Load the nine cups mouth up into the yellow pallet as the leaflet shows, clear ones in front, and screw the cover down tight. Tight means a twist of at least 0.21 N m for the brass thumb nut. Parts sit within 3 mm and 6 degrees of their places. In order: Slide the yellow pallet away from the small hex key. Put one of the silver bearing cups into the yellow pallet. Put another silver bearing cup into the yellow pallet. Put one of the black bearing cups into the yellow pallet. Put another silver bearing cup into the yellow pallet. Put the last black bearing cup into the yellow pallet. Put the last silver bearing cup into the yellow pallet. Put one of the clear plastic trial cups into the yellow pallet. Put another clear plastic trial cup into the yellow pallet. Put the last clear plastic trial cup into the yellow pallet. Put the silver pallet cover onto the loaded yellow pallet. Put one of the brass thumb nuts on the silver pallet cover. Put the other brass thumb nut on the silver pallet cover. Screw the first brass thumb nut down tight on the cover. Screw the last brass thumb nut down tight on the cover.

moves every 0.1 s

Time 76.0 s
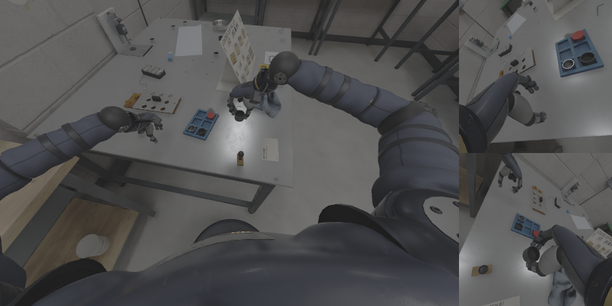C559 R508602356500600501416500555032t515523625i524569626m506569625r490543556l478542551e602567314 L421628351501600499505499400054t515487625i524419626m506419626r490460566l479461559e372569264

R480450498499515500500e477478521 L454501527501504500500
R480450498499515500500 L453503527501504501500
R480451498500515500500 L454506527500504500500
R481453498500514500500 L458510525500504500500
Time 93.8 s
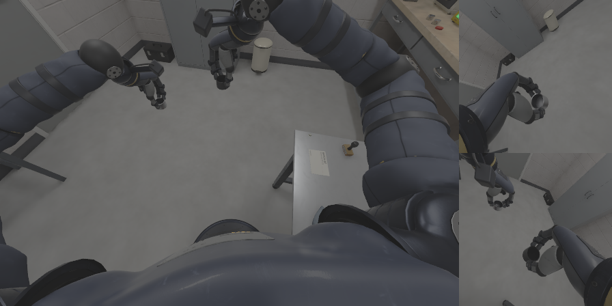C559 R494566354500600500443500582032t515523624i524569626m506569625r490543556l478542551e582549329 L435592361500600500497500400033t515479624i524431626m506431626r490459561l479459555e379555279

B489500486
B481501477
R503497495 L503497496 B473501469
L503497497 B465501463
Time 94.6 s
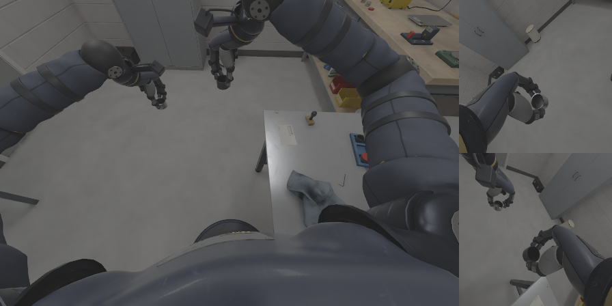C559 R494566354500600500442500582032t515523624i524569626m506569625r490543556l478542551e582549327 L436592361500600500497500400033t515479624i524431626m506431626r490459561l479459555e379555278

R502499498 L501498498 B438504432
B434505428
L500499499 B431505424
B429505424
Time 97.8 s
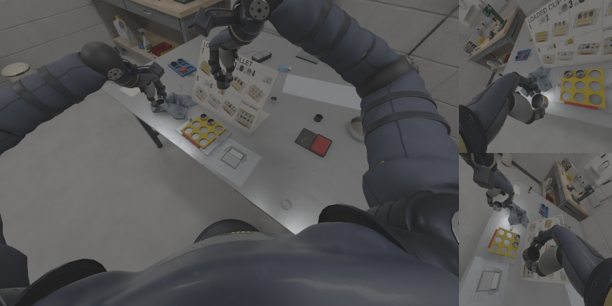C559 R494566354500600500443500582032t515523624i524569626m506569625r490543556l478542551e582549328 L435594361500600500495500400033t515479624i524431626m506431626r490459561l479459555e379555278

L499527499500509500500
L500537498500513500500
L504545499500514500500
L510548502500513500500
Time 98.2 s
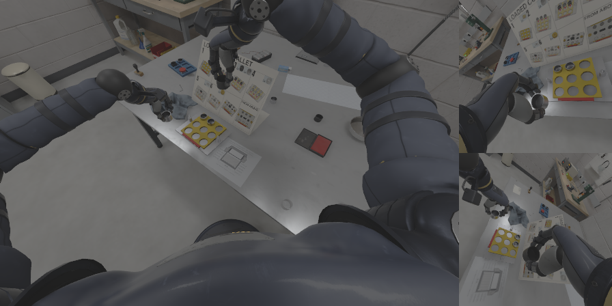C559 R494566354500600500443500582032t515523624i524569626m506569625r490543556l478542551e582549328 L436608361499600500479500402033t515479624i524431626m506431626r490459561l479459555e378562276

L521545505500509500500e512519509
L531538508e518518515
L540527511501498500500e525515522
L546518512501493500500
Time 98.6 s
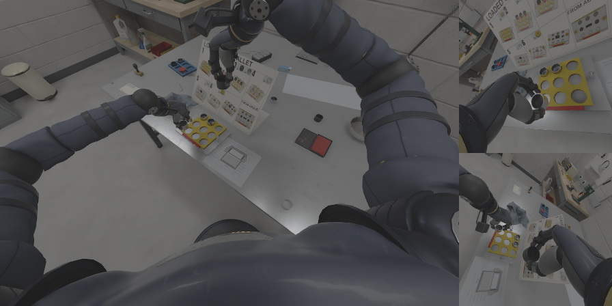C559 R494566354500600500443500582032t515523624i524569626m506569625r490543556l478542551e582549328 L450625365500600500474500403033t515479624i524431626m506431626r490459561l479459555e386570282

L549509514500489500500
L550504514500486500500
L550502515501485500500
L549505514501486500500
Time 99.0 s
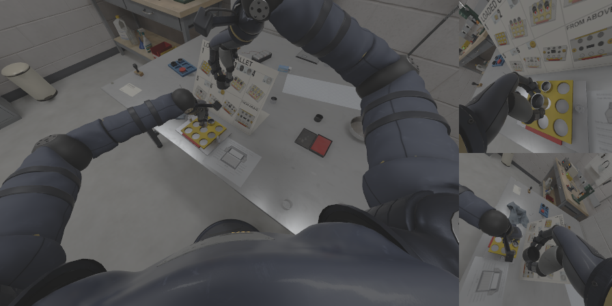C559 R494566354500600500443500582032t515523624i524569626m506569625r490543556l478542551e582549328 L472628371500600500494500400033t515479624i524431626m506431626r490459561l479459555e404575295

L545510512501487500500e548506520
L538514510500489500500
L524515507500493500500
L511514503
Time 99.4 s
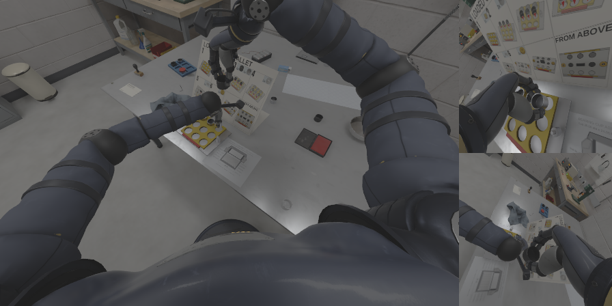C559 R494566354500600500443500582032t515523624i524569626m506569625r490543556l478542551e582549328 L485634375500600499507499400033t515479624i524431626m506431626r490459561l479459555e422578301

L502508501501499500500
hold
hold
hold
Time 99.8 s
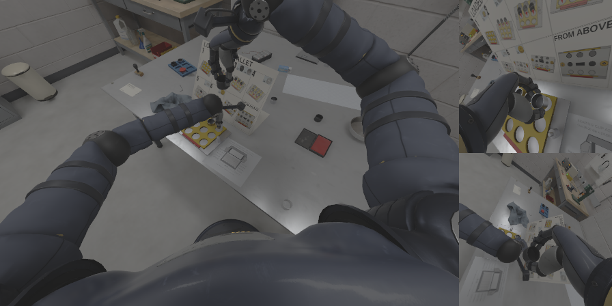C559 R494566354500600500443500582032t515523624i524569626m506569625r490543556l478542551e582549328 L485635375500600500508500400033t515479624i524431626m506431626r490459561l479459555e423579301

L500504501500500503500t500492499i499505499
L499508503500500506500t500488498i498507499m500505499r499500498l500500498
L500510502500500507500t500487497m500506498r499500497
L501510500499500507500i499507498l500499498
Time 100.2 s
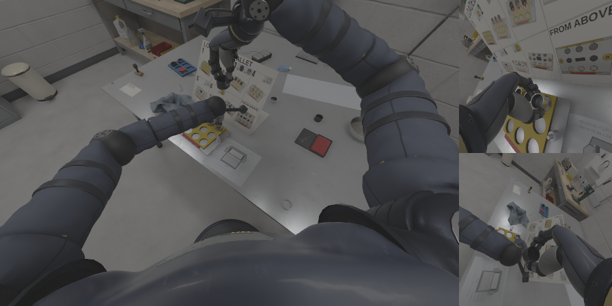C559 R494566354500600500443500582032t515523624i524569626m506569625r490543556l478542551e582549328 L485639376492600500508500400032t515478624i523431626m506431626r490459559l478459554e427580302

L501509499r500499497l500499498
L501506500500500502500l500499498
L502503500
L504501500
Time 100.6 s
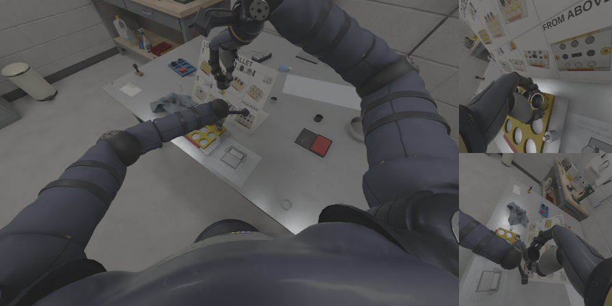C559 R494566354500600500443500582032t515523624i524569626m506569625r490543556l478542551e582549328 L486641376489599499508500400032t515478624i524432625m506431625r490458557l478458552e430581302

L503501500500500498500t501487498r500499499
L500502500501500496500
L498503500501500494500
L496504500500500494500
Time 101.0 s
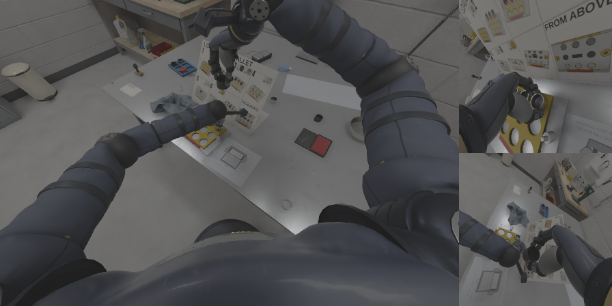C559 R494566354500600500443500582032t515523624i524569626m506569625r490543556l478542551e582549328 L486643376495600500508500400032t514478624i524432625m506432625r490457556l478458551e428582301

L497504500500500495500
L498503499500500497500t502490498i499505499m500504499
Lt500497500i500502500m500501500
L499500500500500499500t500501500i500499500m500499500
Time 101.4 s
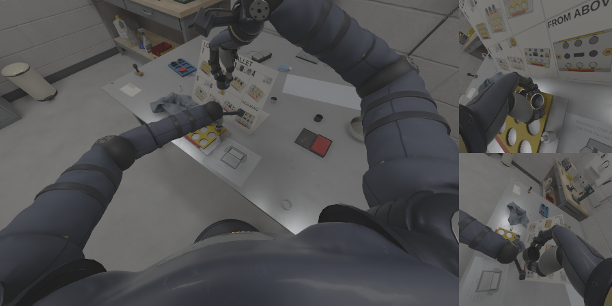C559 R494566354500600500443500582032t515523624i524569626m506569625r490543556l478542551e582549328 L485644376499600500508500400033t515479625i524431626m506431626r490457556l478458551e426583300

Lt499502500i500498500m500498500
Lt500503500i500497500m500497500
Lt500504500i500496500m500496500
Lt500504500i500494500m500494500r500501502l501502503
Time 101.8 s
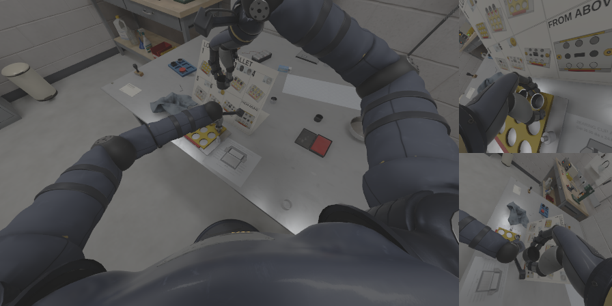C559 R494566354500600500443500582032t515523624i524569626m506569625r490543556l478542551e582549328 L485644376499600500508500400041t514483625i524427626m506427626r490457556l478458551e425583300

Lt500502500r500502506l500501503
Lr500501504l500501504
Lt501499500
Lr500500502
Ll500500502
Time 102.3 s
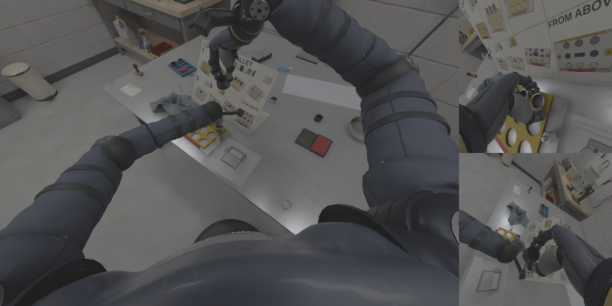C559 R494566354500600500443500582032t515523624i524569626m506569625r490543556l478542551e582549328 L485644376499600500508500400045t515483625i524424626m506423626r490459561l478460556e425583300

Lr500500502
Lr500500502
Lr500500502l501500501
Ri499491498m500494498 L500498499r500500502l501500501
L500492500
L499484499r500501501l500501501e494491503
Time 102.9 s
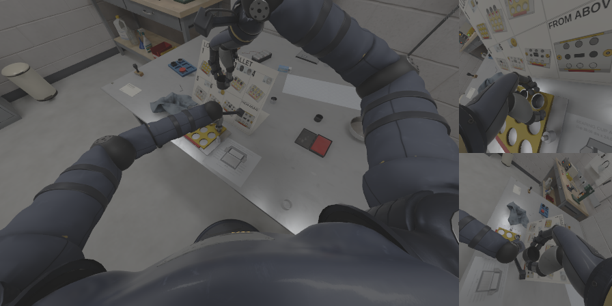C559 R494566354500600500443500582031t515523624i524569626m507569625r490543556l478542551e582549328 L485642376499600500508500400045t515483625i524424626m506423626r490459565l478460558e425583300

L497473494500503500500r500501501e485486502
R499500500 L493465486500506500500t500503500i500496500m500497500e474485498
R497506501500501500500 L485469474500511500500t500505500i500495500m500495500l501500501e461487491
R495515502500503500500 L478481462500517500500e451492483
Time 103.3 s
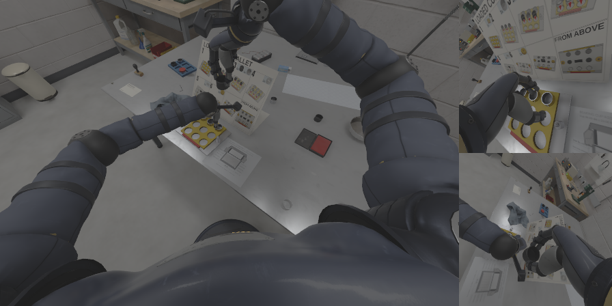C559 R493567355500600500443500582031t515522624i524569626m507569625r490543556l478542551e582550328 L482630370499600501499501400050t515485625i524420626m506421626r490460566l478461559e414577299

R491527504500507500500 L475490457499519500500e448494477
R488537507500510500500 L475496456499519500500e451495473
R487545509500511500500 L475499456499520500500e454494470
R486548509500512500500 L476500456499520500500e457493468
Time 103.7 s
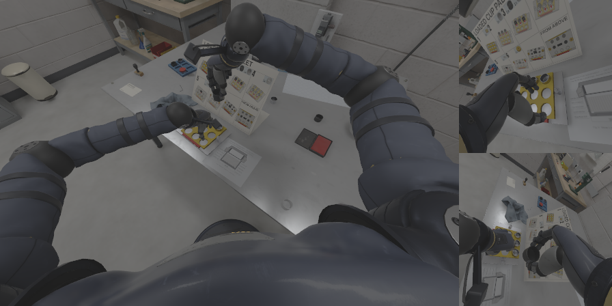C559 R490579357500600500452500588031t515522624i524569626m507569625r490543556l478542551e578557329 L473627354499600501475501403054t515488625i524419626m506418626r490460566l479461560e394574288

R485550508500512500500 L476500456499520500500e461491467
R486550509501513500500 L475501456499519500500e463489465
R486551509501513500500 L475501456499519500500
R486551508500512500500 L476501456499520500500
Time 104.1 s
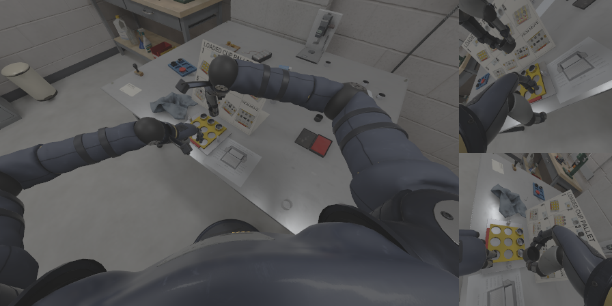C559 R483603361500600500471500596031t515522624i524569626m507569625r490543556l478542551e570567329 L461626333499600501445500416054t515488625i524419626m506418626r490460566l479461560e378570273

R487550508500511500500 L476501456499520500500
R488550508501511500500e480523495 L476501456499519499500
R489548507501510500500e481520495 L477501458499518499500
R491542505501507501500 L479500463499517500500
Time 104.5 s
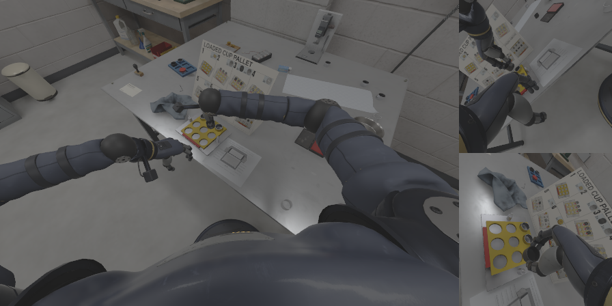C559 R478625365500600500487500599031t515522624i524569626m507569625r490543556l478542551e561578327 L452627315500600501424501435054t515488625i524419626m506418626r490460566l479461560e367564256

R495531503500504500500 L484501472499513500500
R498520502500502500500 L490500482499508500500
R500510501 L496501491499504500500
L499500498
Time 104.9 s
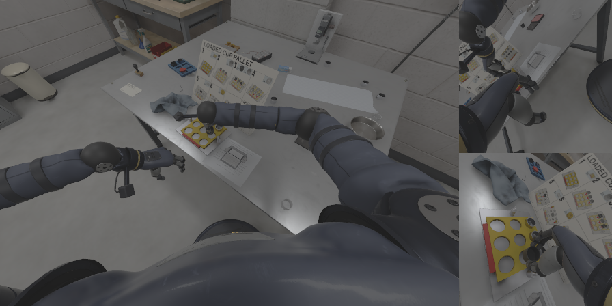C559 R476635366500600500491500600031t515522624i524569626m507569625r490543556l478542551e558582325 L447627306500600500416500445054t515488625i524419626m506418626r490460566l479461560e364560247

hold
hold
R502504500500500505500
R504509501500500510500
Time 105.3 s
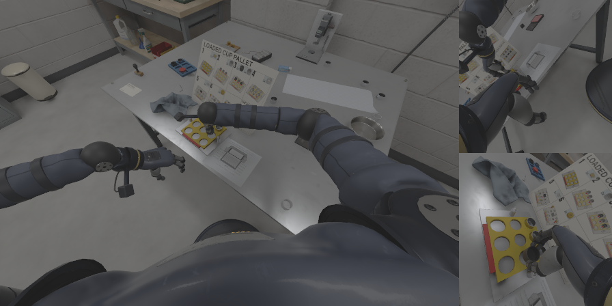C559 R476636366497600500491500600031t515522624i524569626m507569625r490543556l478542551e560583325 L447627306500600500416500446054t515488625i524419626m506418626r490460566l479461560e364560247

R505512501499500510500
R503510501499500508500
R501509500
R501506500500500502500
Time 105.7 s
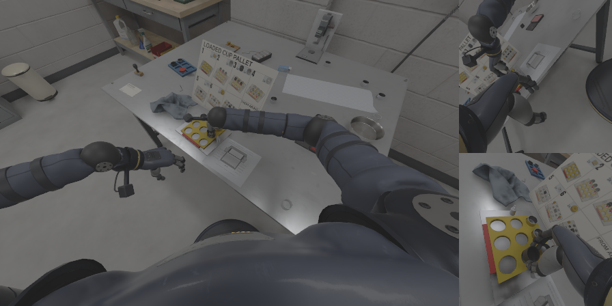C559 R477640366486599499491500600031t515522624i524569626m507569625r490543556l478542551e565587322 L447627306500600500416500446054t515488625i524419626m506418626r490460566l479461560e364560247

R502504500
R504502500
R503501500500500498500
R500502500500500496500
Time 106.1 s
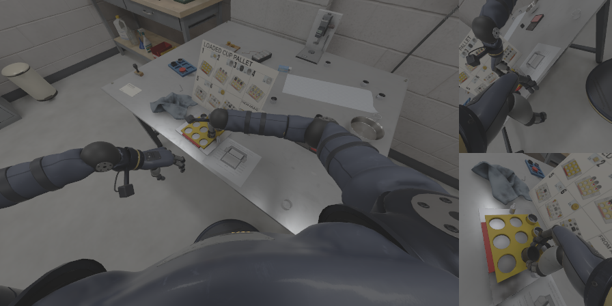C559 R478642366485599499491500600031t515522624i524569626m507569625r490543556l478542551e566587322 L447627306500600500416500446054t515488625i524419626m506418626r490460566l479461560e364560247

R497504500501500495500
R497504499501500494500
R498503500500500495500
R497501500500500496500t501510499i499493499m500496499e491496503
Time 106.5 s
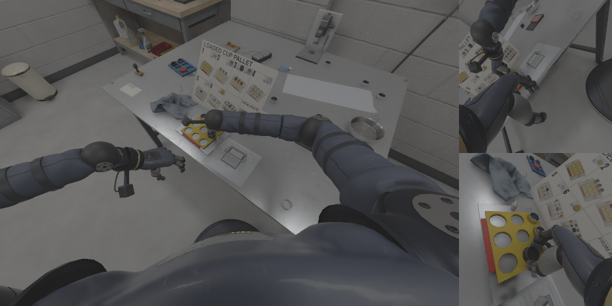C559 R477643366494600499491500600031t516522624i524569626m507569625r490543556l478542551e561587322 L447627306500600500416500446054t515488625i524419626m506418626r490460566l479461560e364560247

Rt500503500i500498500m500499500e495497502
Rt500499500i500501500m500501500
R500500500t500498500i500502500m500502500
Rt500497500i500504500m500503500
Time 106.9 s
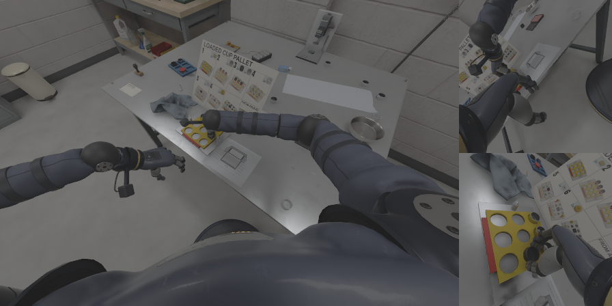C559 R477644366496600500491500600035t515520625i524570626m507570625r490543556l478542551e560586323 L447627306500600500416500446054t515488625i524419626m506418626r490460566l479461560e364560247

Rt500496500i500504500m500504500
Ri500506499m500505500r500498504l501498502
Rm500504500r500499503l501498503
Rt500500499r500498507l501498506
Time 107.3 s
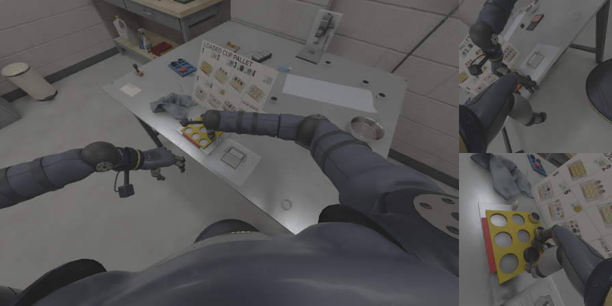C559 R477644366496600500491500600043t515517625i524575625m507575625r490542558l478540552e560587323 L447627306500600500416500446054t515488625i524419626m506418626r490460566l479461560e364560247

Ri499501500r500499504
Rm500501500r500500504l500500502
Rr500500502l500500502
Rr500500502
hold
Rr500500502l500500501
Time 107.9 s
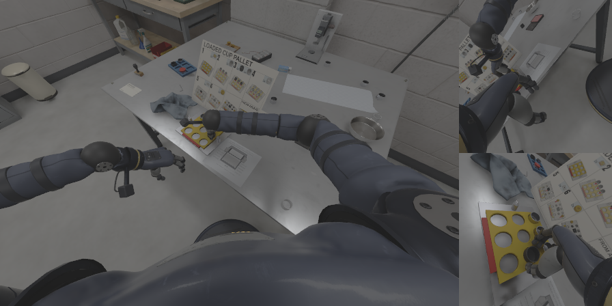C559 R477644366496600500491500600045t515517624i523577625m507577625r490541565l479539559e560587323 L447627306500600500416500446054t515488625i524419626m506418626r490460566l479461560e364560247

R500498500r500499501
R500492500500500498500r500499501
R500484500501501496500
R506472498501502497500
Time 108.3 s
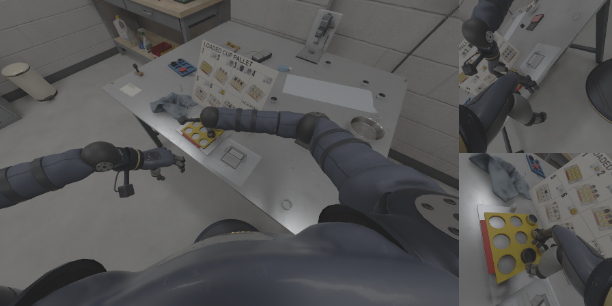C559 R477640366498600500492500600045t515517624i523577625m507577625r490540566l478539559e559585324 L447627306500600500416500446054t515488625i524419626m506418626r490460566l479461560e364560247

R517466496500505498500t500495500i500504500m500505500e513484506
R534470495499509499500e526486503
R547481493499513500500e535493497
R555490492500515500500e540497492
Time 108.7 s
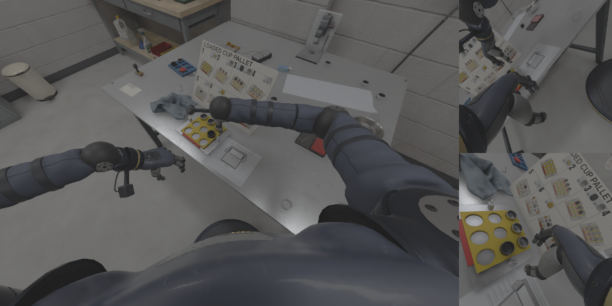C559 R493628364500600500507500600054t515513624i523581625m507582625r490540566l478539559e569580325 L447627306500600500416500446054t515488625i524419626m506418626r490460566l479461560e364561247

R556495491500516500500e541498489
R557498492499516500500e540498487
R557500492499516500500e540498484
R557501494499515499500e539496482
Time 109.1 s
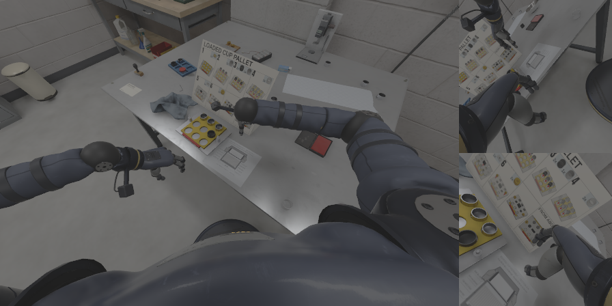C559 R514626361499600500527500596054t515512624i523581625m507582625r490540566l478539559e587579319 L447627306500600500416500446054t515488625i524419626m506418626r490460566l479461560e364560247

R557501497500514499500e539494480
R557501501500514500500e537492479
R556500504499513500500e535489479
R556501507499511499500e533487478
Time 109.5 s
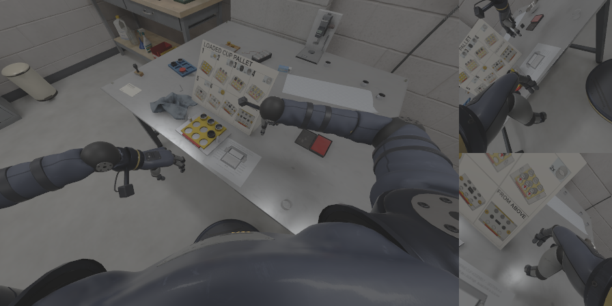C559 R541627361500600500548500588054t515512624i523581625m507582625r490540566l478539559e603576311 L447627306500600500416500446054t515488625i524419626m506418626r490460566l479461560e364560247

R555500510500510499500e530487478
R555500513500509500500e527487478
R554500515500508500500e523487480
R553500519500508500500e519487483
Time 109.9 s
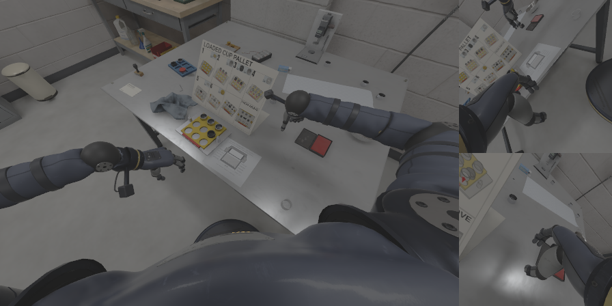C559 R562627366500600500557500582054t515512624i523581625m507582625r490540566l478539559e615570301 L447627306500600500416500446054t515488625i524419626m506418626r490460566l479461560e364560247

R552500522500507500500e515487486
R551500524500505500500
R550500526500504499500
R549500527500504499500
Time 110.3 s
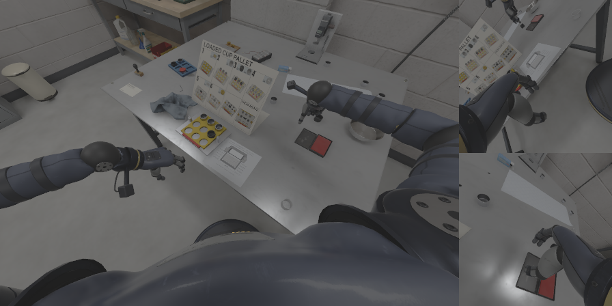C559 R584627377500600499564501577054t515512624i523581625m507582625r490540566l478539559e620566297 L447627306500600500416500446054t515488625i524419626m506418626r490460566l479461560e364560247

R549500528501504500500
R549502528501504500500
R548505527501504500500
R544510526501503500500
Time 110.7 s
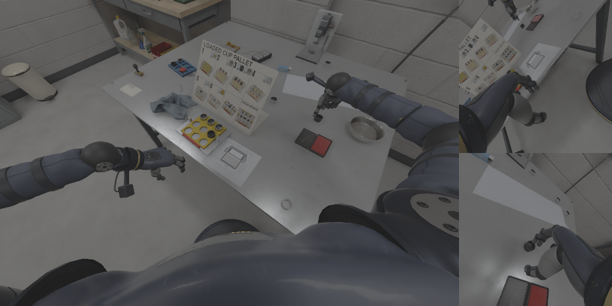C559 R607629390499600500569501572054t515512624i523581625m507582625r490540566l478539559e619566297 L447627306500600500416500446054t515488625i524419626m506418626r490460566l479461560e364560247

R538514523501503499500
R525516515
R512515507
R504509502
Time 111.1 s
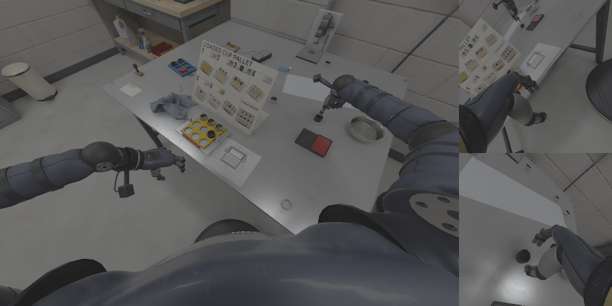C559 R617635396500600500570500571054t515512624i523581625m507582625r490540566l478539559e616569300 L447627306500600500416500446054t515488625i524419626m506418626r490460566l479461560e364560247

R500503500500500500500 L500500499
hold
hold
R499506501
R499512502e496502504
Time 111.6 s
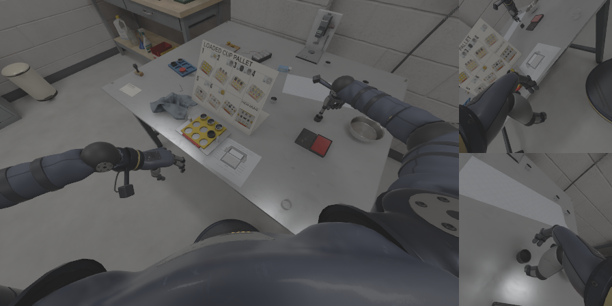C559 R616635396500600500571500571054t515512624i523581625m507582625r490540566l478539559e615569301 L447627306500600500416500446054t515488625i524419626m506418626r490460566l479461560e364560247

R499518502e495503504
R500520501
R500519500
R500514500
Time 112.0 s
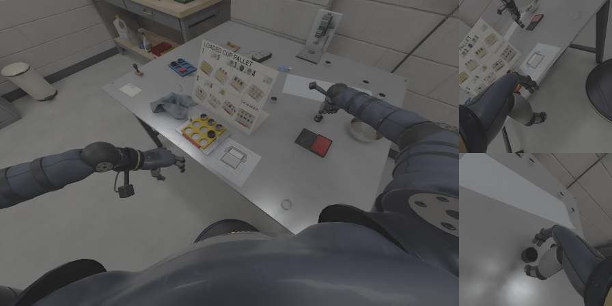C559 R616643396500600500571500571054t515512624i523581625m507582625r490540566l478539559e613572302 L447627306500600500416500446054t515488625i524419626m506418626r490460566l479461560e364560247

R499508500
hold
hold
Rt500505500i500496500m500496500
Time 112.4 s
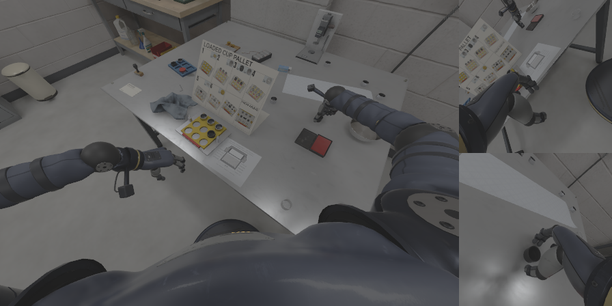C559 R616646397500600500571500571054t515512624i523581625m507582625r490540566l478539559e612573303 L447627306500600500416500446054t515488625i524419626m506418626r490460566l479461560e364560247

Rt500506500i500495500m500495500
Ri500495500m500495500
Rt500504500i500495500m500495500
Rt500503500i500495500m500495500
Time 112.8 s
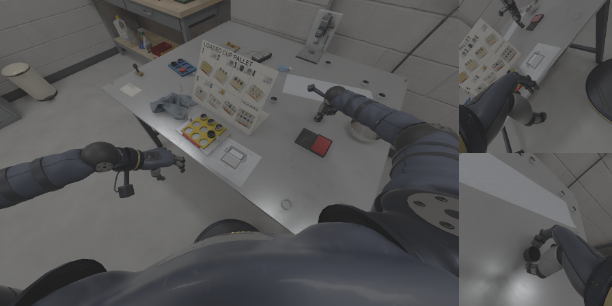C559 R616646397500600500571500571041t516519624i523574625m507575625r490540566l478539559e612573303 L447627306500600500416500446054t515488625i524419626m506418626r490460566l479461560e364560247

Rt499503500i500495500m500495500
Rt499503500i500496500m500495500
Rt500503500i500495500m500495500
Rt500504500i500496500m499500500
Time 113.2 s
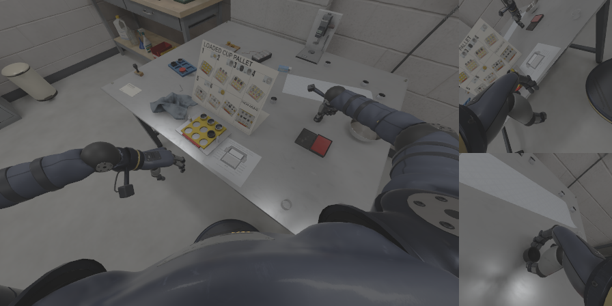C559 R616646397500600500571500571034t515521624i523569625m507570626r490540566l478539559e612573303 L447627306500600500416500446054t515488625i524419626m506418626r490460566l479461560e364560247

Rt500499500i500498500
Rt500504499m500497499
Rt501508499i500497499m500495499r500500497l501501498
Rt501507499i500498499m500496499
